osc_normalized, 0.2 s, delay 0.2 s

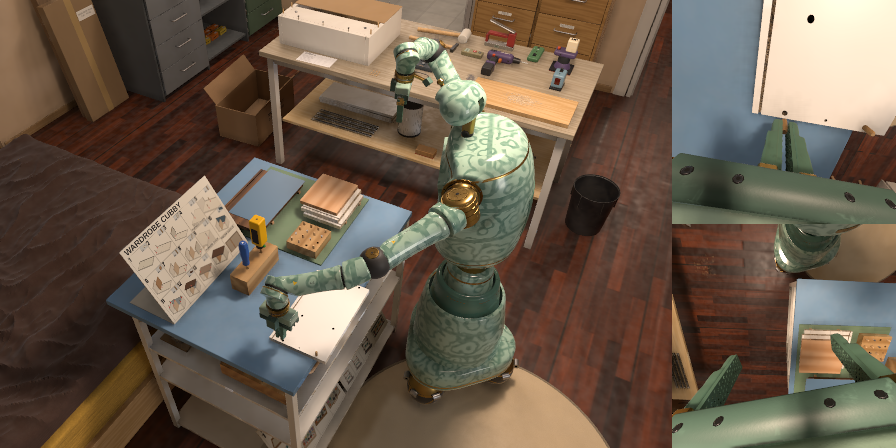R 338 -235 407, 0 0 -100, 0 100 0, 110. L 577 549 58, 0 2 -100, -96 28 1, 6. Base. Camera 173 1575 1562, 16 -71 -69, -98 -22 0

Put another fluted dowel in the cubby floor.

[0.000, 0.000, 0.000, 0.000, 0.000, 0.000, -1.00, 0.003, -0.006, -0.001, 0.000, 0.000, 0.000, 1.00, 0.000, 0.000, 0.000]
